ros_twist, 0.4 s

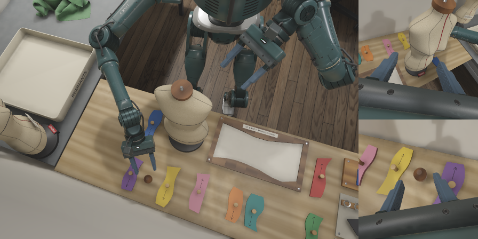R 669 -238 69, 67 25 -70, 35 -94 -1, 56. L 421 24 371, 56 -59 -58, -72 -69 0, 76. Base. Camera 772 -43 940, -33 -11 -94, -15 99 -6

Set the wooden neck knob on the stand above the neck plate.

right_twist: {linear: {x: 0.002, y: 0.001, z: -0.013}, angular: {x: 0.00, y: 0.00, z: 0.01}}
right_gripper: {position: 0.056}
left_twist: {linear: {x: 0.000, y: 0.000, z: 0.000}, angular: {x: 0.00, y: 0.00, z: 0.00}}
left_gripper: {position: 0.076}
cmd_vel: {linear: {x: 0.000, y: 0.000}, angular: {z: 0.000}}
